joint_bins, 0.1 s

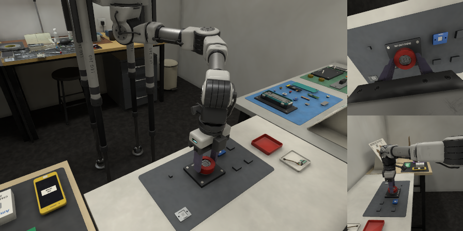R joints -36 92 97 77 87 84 134, 848 -17 40, 0 0 -100, -11 99 0, 55. Torso joints 613. Camera 1180 -348 487, -71 46 -54, 52 85 4

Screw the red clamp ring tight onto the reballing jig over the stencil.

128 128 128 128 128 128 167 105 128
